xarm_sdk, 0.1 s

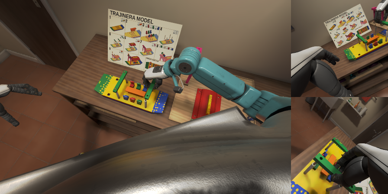R 382 -140 170, 2 3 -100, 61 79 3, 13, tips 15 33 125, 21 61 125, 4 61 126. L 375 327 263, -16 -25 -96, -84 54 0, 96, tips 15 12 123, 21 -106 124, 4 -106 125. Base. Head -17 63. Camera 87 -18 681, 43 -13 -89, -30 -96 0
right.set_servo_cartesian([381.8, -140.4, 170.4, 178.2, -0.1, 142.1])
right.set_gripper_position(112)
right.move_thumb(15.3, 33.3, 124.8)
right.move_index(21.4, 61.0, 125.4)
right.move_middle(4.5, 60.9, 125.7)
left.set_servo_cartesian([375.3, 326.8, 262.9, -179.8, -17.2, -122.9])
left.set_gripper_position(850)
left.move_thumb(15.2, 12.0, 123.1)
left.move_index(21.2, -105.7, 124.2)
left.move_middle(4.1, -106.2, 125.3)
base.move(0.0, 0.0, 0.0)
head.move(-17.2, 63.0)

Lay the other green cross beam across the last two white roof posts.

right.set_servo_cartesian([385.4, -132.3, 161.1, 178.0, -0.1, 142.2])
right.set_gripper_position(2)
right.move_thumb(16.3, 51.0, 118.6)
right.move_index(20.6, 49.3, 121.4)
right.move_middle(4.7, 53.5, 122.7)
left.set_servo_cartesian([375.0, 326.5, 263.0, -179.7, -17.3, -122.8])
base.move(-0.2, -0.2, 0.0)
head.move(-17.1, 62.8)
